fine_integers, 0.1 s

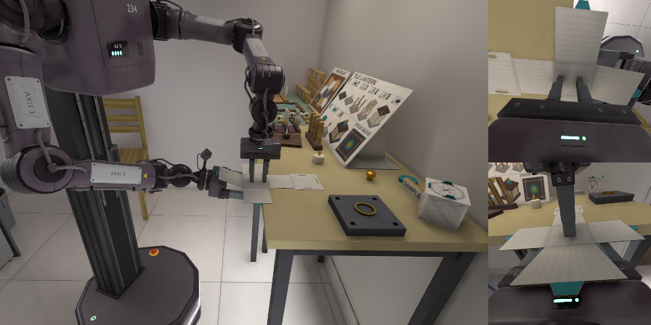R 475 52 887, 92 37 -16, 37 -93 0, 98. L 497 59 918, 0 0 -100, -93 -37 0, 26. Base. Camera 674 -575 1299, -30 84 -45, 94 35 3
47491,5248,88720,-21790,-4213,-18577,9802,49715,5872,91839,26013,-17591,-3,2615,0,0,0

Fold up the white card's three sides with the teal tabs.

47610,5256,90409,-22334,-4241,-17949,9502,49644,5963,91469,25989,-17601,-61,2610,-7,-4,-1
